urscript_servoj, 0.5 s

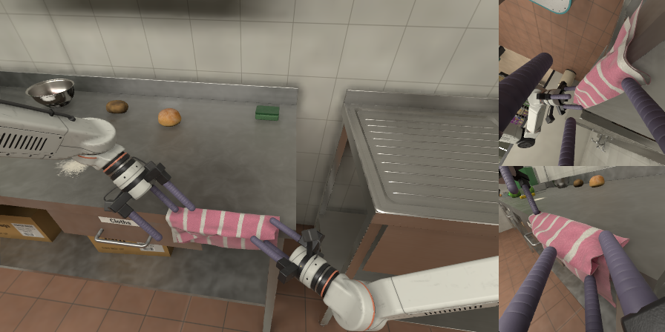R joints 99 44 42 132 142 -56 -69, 514 24 867, 61 79 -10, 67 -44 59, 63. L joints 152 43 4 111 15 -66 -49, 499 246 920, -14 -64 -76, 79 38 -47, 99. Torso joints 651. Camera 137 12 1418, 75 11 -65, 14 -99 0
servoj([1.7215, 0.7605, 0.7342, 2.2973, 2.4703, -0.9741, -1.2078]) # right
rq_move(116) # right
servoj([2.6564, 0.7457, 0.0635, 1.9291, 0.2627, -1.1505, -0.8489]) # left
rq_move(37) # left
set_torso([0.651])

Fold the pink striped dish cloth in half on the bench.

servoj([1.7440, 0.7650, 0.7190, 2.2896, 2.4295, -0.9161, -1.1774]) # right
rq_move(118) # right
servoj([2.6419, 0.7439, 0.0670, 1.9229, 0.2695, -1.1613, -0.8421]) # left
rq_move(36) # left
